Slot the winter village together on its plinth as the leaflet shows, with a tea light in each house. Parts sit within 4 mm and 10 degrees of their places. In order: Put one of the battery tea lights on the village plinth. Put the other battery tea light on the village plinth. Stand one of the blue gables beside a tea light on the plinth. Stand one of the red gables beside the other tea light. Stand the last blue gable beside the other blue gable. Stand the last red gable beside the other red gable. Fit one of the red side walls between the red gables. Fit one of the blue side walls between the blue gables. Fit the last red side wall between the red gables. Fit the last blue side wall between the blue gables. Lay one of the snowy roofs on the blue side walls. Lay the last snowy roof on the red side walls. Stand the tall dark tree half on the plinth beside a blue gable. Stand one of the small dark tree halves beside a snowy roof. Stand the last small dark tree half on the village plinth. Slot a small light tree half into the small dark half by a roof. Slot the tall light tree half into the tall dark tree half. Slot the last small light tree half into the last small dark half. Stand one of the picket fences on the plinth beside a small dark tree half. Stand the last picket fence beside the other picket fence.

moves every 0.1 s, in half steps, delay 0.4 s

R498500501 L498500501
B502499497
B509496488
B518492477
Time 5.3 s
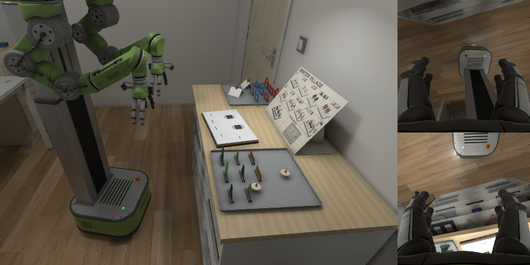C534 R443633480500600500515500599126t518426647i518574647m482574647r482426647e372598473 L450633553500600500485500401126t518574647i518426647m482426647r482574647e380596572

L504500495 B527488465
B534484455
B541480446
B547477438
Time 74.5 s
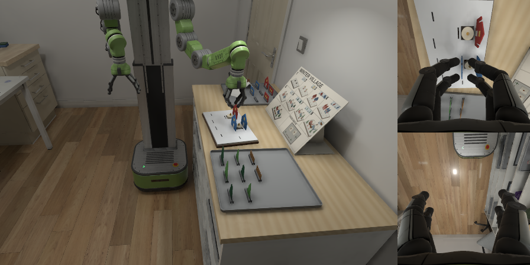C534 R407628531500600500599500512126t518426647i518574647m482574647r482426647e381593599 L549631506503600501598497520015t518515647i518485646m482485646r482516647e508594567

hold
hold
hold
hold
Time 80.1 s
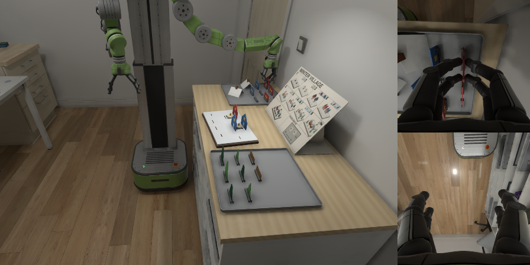C534 R407628532500600500599500512126t518426647i518574647m482574647r482426647e381593599 L625649634500600500599500511002t518508647i518490647m482491647r482509647e548583623

L497496499i500533478m500533477r500467477
L497486499
L498472501t500477486
L497454502
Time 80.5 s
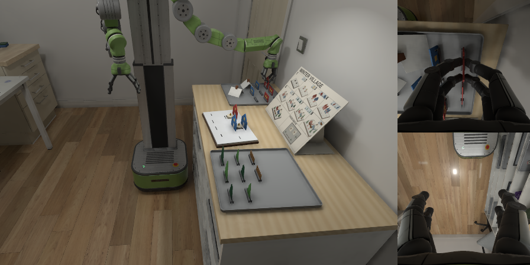C534 R407628532500600500599500512126t518426647i518574647m482574647r482426647e381593599 L625649634500600500599500511000t518506646i518492646m482493646r482507646e548583623

L492442496
L479442468
L465448439
L454464420501498502500
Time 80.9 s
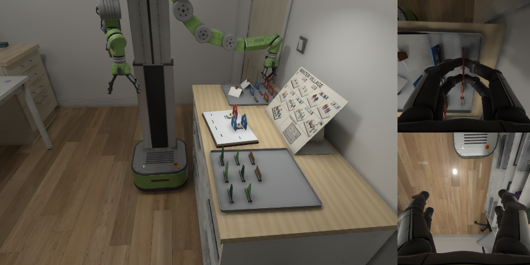C534 R407628532500600500599500512126t518426647i518574647m482574647r482426647e381593599 L625646634500600500599500511000t518505646i518493646m482493646r482506646e548583623

L448478407
L443486403501498502500
L442488404500498500500
L440488405498498501500
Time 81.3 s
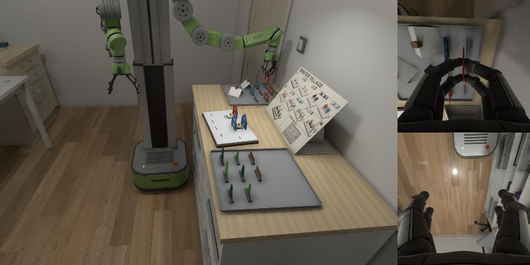C534 R407628532500600500599500512126t518426647i518574647m482574647r482426647e381593599 L622636630501600500599499511000t518505646i518493646m482493646r482506646e544583620

L440488405
L440488408499498503500
L438490409499496503500
L435488409
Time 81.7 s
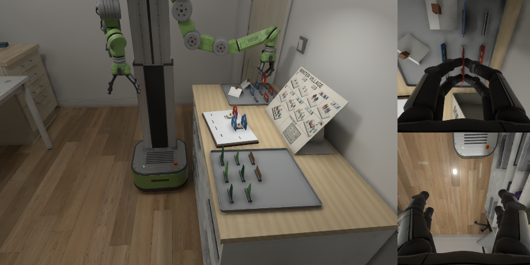C534 R407628532500600500599500512126t518426647i518574647m482574647r482426647e381593599 L610631607502600501599498513000t518505646i518493646m482493646r482506646e534589610

L433488410
L433488412500498500500
L434488414
L432488415498498501500
